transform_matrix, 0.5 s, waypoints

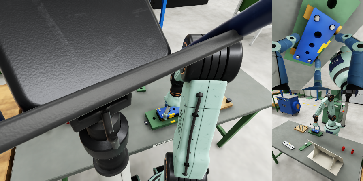R 276 -158 70, -4 -3 -100, -100 1 4, 90, tips 0 -53 147, 45 26 147, -45 27 146. Base. Camera -119 211 759, 64 -25 -73, -33 -94 3
matrix: -0.009 -0.999 -0.045 0.276 -1.000 0.010 -0.026 -0.158 0.026 0.045 -0.999 0.070; gripper: 0.090; thumb: 0.000 -0.053 0.147; index: 0.045 0.026 0.147; middle: -0.045 0.027 0.146
base: 0.000 0.000 0.000

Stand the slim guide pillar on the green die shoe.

matrix: -0.009 -0.999 -0.044 0.280 -1.000 0.010 -0.026 -0.167 0.027 0.044 -0.999 0.108; gripper: 0.066; thumb: 0.000 -0.041 0.147; index: 0.035 0.020 0.147; middle: -0.034 0.020 0.146
